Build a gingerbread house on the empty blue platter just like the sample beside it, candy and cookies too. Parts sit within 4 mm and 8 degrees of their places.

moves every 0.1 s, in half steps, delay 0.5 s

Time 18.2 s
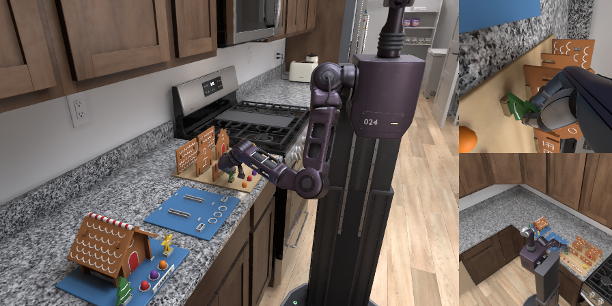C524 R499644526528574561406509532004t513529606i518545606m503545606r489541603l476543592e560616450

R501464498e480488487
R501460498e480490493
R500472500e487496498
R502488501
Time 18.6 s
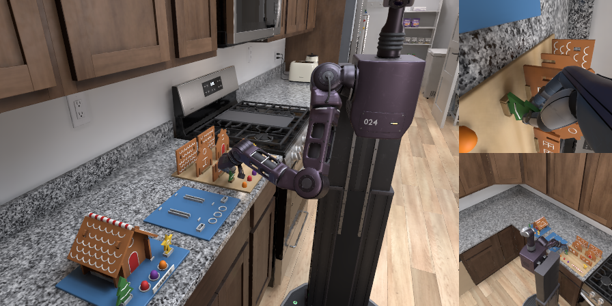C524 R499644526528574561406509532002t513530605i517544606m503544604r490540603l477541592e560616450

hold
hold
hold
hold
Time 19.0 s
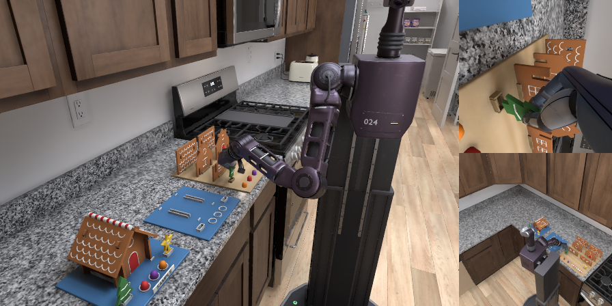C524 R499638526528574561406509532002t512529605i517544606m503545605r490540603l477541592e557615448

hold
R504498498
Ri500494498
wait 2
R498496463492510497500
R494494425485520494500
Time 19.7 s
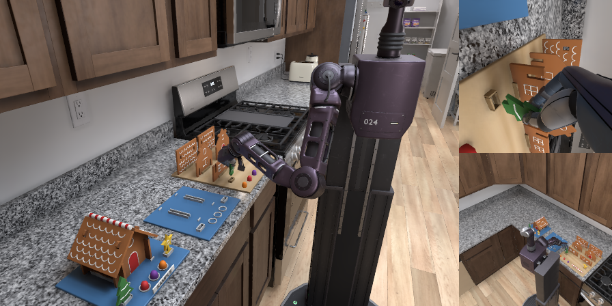C524 R499637526528574561406509532002t512529605i517544606m503545605r490540603l477541592e556615448

R491498400482524491500
R486504396484520491500
R483506397488518493500
R481504400490514497500
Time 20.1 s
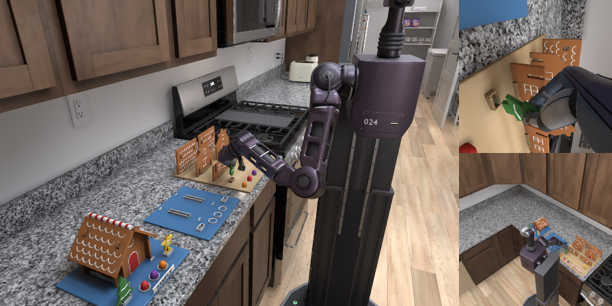C524 R500637526529574561406509533002t512529605i518544606m503545605r490540603l477541592e556614448

R478500400491510498500
R473498399493508500500
R469496399494504501500
R465494401495500504500
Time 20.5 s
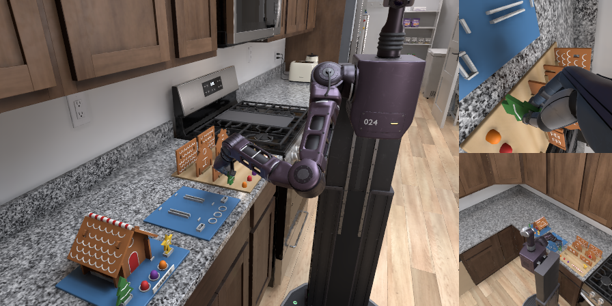C524 R497637505541578547413519545002t512529605i518544606m503545605r490540603l477541592e552604435

R461492403497498508500
R459492409500496510500
R453492409500490513500
R451496412501486516500
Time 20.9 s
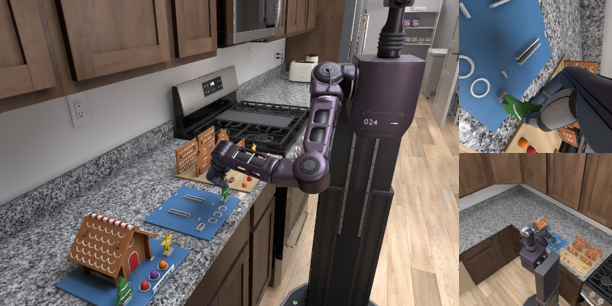C524 R492637484545580539416523550002t512529605i518544606m503545605r490540603l477541592e552595426

R456510432502488517500
R468526453502490514500
R483528477501494508500t502516495i500494498m500498499r500498498
R495516494
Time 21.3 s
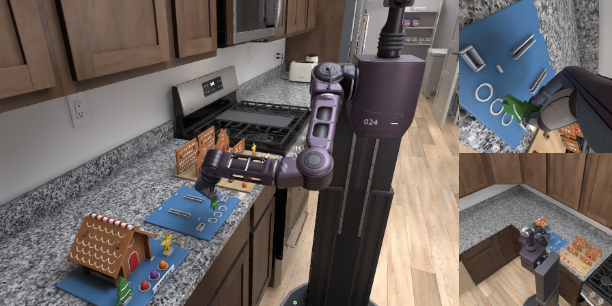C524 R483636464540583539414519548002t512529605i518544606m503545605r490540603l477541592e552590423

R502506501
hold
hold
Rr500499500
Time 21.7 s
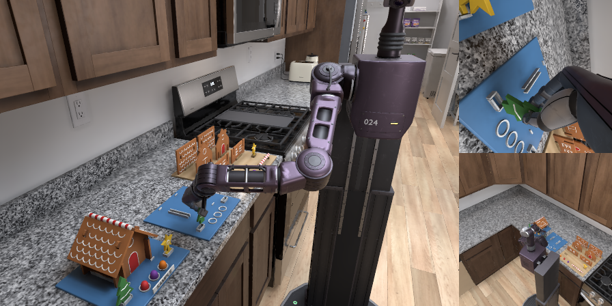C524 R475639451528585544409509541002t512530605i518544606m503545605r490540603l477541592e551590424

hold
hold
R503498502
hold
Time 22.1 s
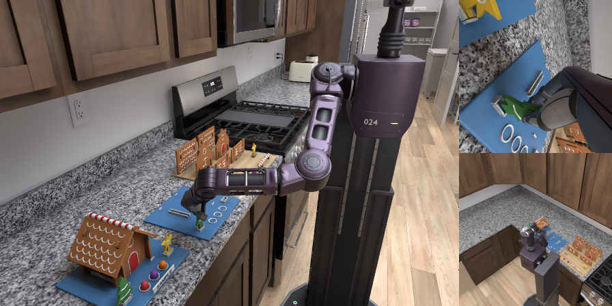C524 R474640451528586544409509540002t512530605i518544606m503545605r489539602l477541592e551591424

R503498502
hold
hold
hold
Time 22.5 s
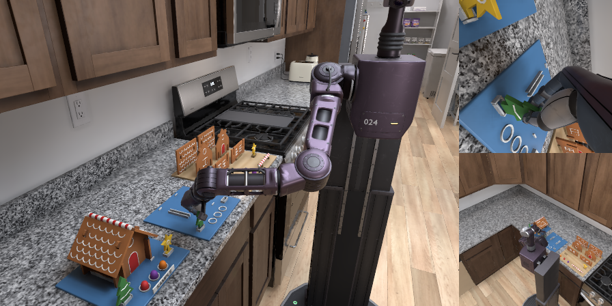C524 R474640451528586544409509540002t512530605i519544606m503545605r489540602l477541592e551592424

R502500501504506505500
R503500502506510509500
R503502502504508508500
R503504500500504503500m501496498
R503504500
R503504502
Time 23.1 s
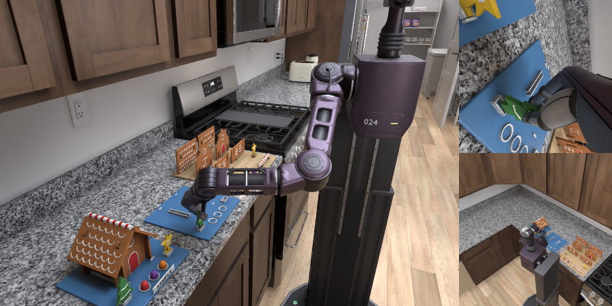C524 R474640451528586544409509541002t512530605i519545606m503546605r489540602l477541592e551592424

hold
R504502505
hold
R503502502
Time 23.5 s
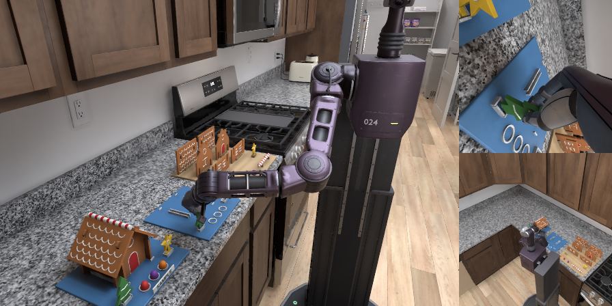C524 R474641451526586544411504545002t512530605i519545606m504545605r489540602l477541592e551593425

R503502500503500500500
R501504498504500498500
R501506496508500496500
R498506493514500495500t503516494
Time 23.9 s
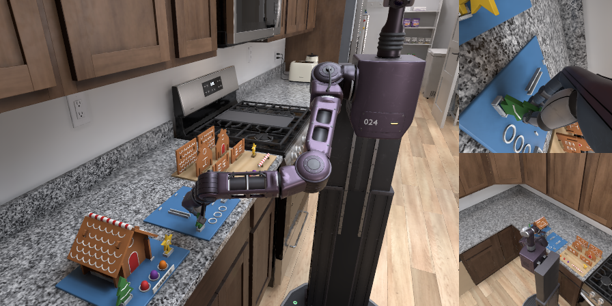C524 R475642452526586544411504545002t512530605i519545606m504545605r489539602l477541592e551593425

R497506490515500494500
R498506493513500492500
R501504498508500496500
R502500501
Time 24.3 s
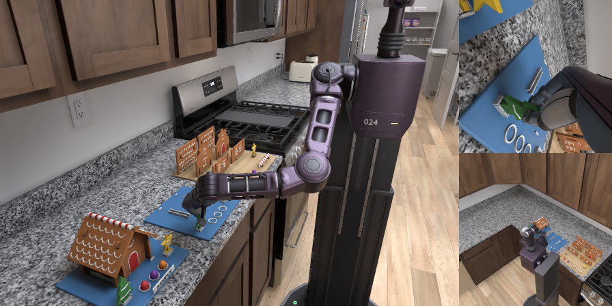C524 R475643452527585546411504545002t512530605i519545606m504545605r489539602l477541592e551594426

hold
R503500500500500500500
hold
hold
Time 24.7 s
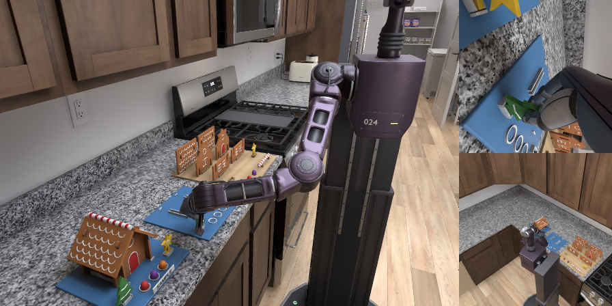C524 R474644450531578554411504546002t513530605i519545606m504545605r489539602l477541592e547594428

Rt501508498i499497499m500498499
Rt501500500i500501500m500499500r500500501
Rt500498500i500502501m500502500r500502500l500502500
Rt500496500i500505501m500505500r500505500l500505500
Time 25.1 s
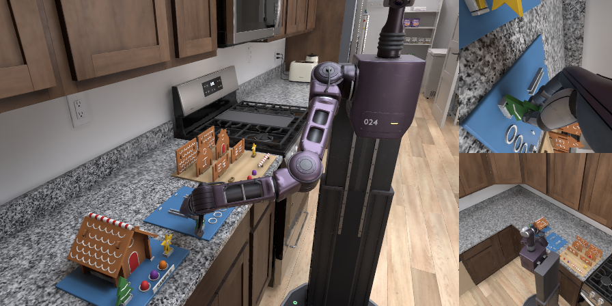C524 R474645450531578555411503546002t513530605i519545606m504545605r489539602l477541592e547594428

Rt500491499i500513500m500511500r499515499l500512500
Rt500488499i499517499m500514500r500520500l500518500
Rt500493499i500512499m500509500r501513500
Ri500504499r501508500
Ri500499499l500504499
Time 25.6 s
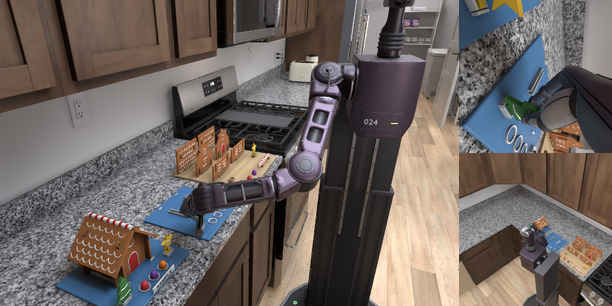C524 R474645450531578555411503546005t513528605i518545606m504546605r489539603l477541592e547594428

Rt500501500
R501490498l500501500e496486492
R499476492e493472482
R495458484e493464477
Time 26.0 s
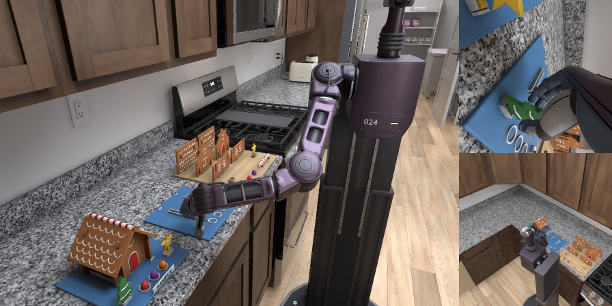C524 R474645450531578555411503546029t513518604i518561606m504559605r489558602l477558592e547594428

R491444478e491456473
R492430494499500504500e499452469
R495416524497500510500e513456470
R503422562494502515500
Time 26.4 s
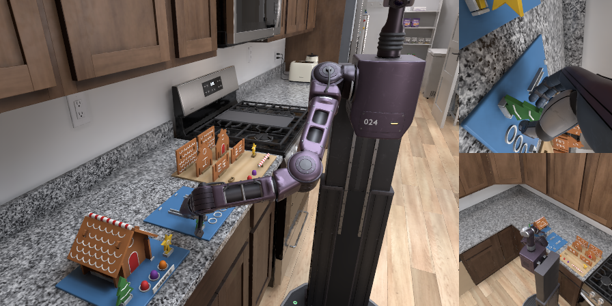C524 R474644450531578555411503546028t513519604i518560605m504560605r490560602l477562591e547594428

R510440593491502518500
R513462612493502520500
R515476619495500516500
R516484621498500513500e486502505
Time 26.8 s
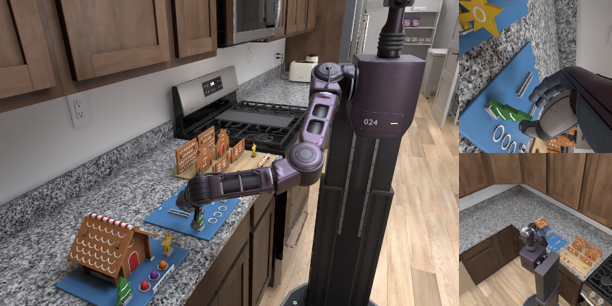C524 R472634447530578554411503546028t513519604i518560605m504560605r490560602l477562592e546585422

R518488619498500509500e476502509
R519492617501498506500
R520494619503496502500
R523500618505496496500
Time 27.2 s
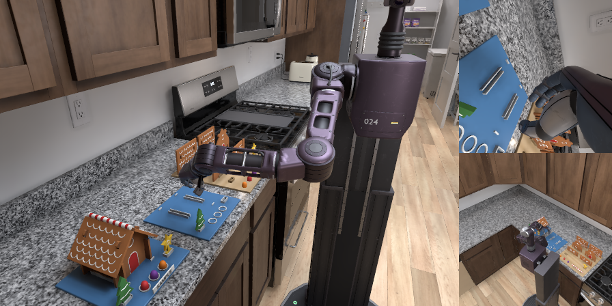C524 R472621463521584549412495547028t513519604i518560605m504560605r490560602l477562592e550581419

R524504617509494492500
R524508614512492484500
R525512612517492478500
R525520602518490473500
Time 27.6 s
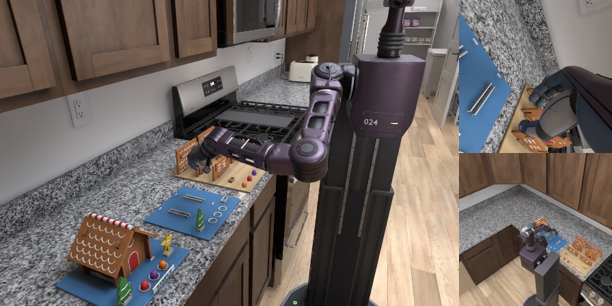C524 R475619487515587548412490546028t513519604i518560605m504560605r490560602l477562592e546582421

R525530589520488470500
R524540571520490470500
R521552551518492476500
R516546532511494486500
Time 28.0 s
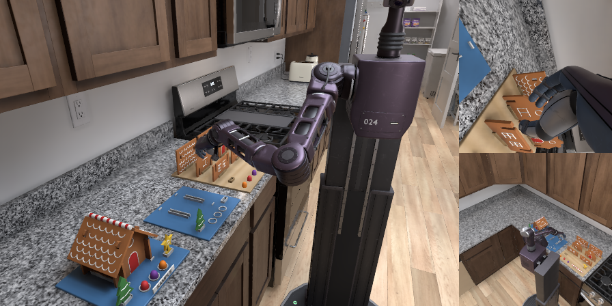C524 R479620512518583553410492542028t513519604i518560605m504560605r490560602l477562592e538591431

R509526514505496494500
hold
hold
hold
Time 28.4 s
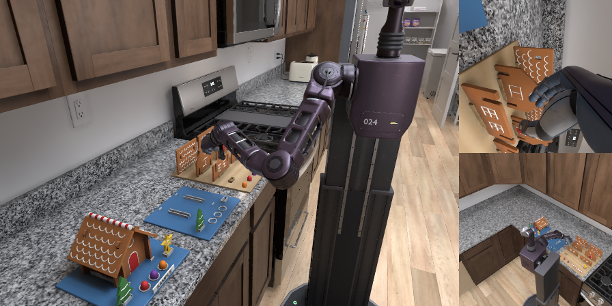C524 R484626531529570565407506535028t513519604i518560605m504560605r490560602l477562592e535602444

hold
hold
R501498496
hold
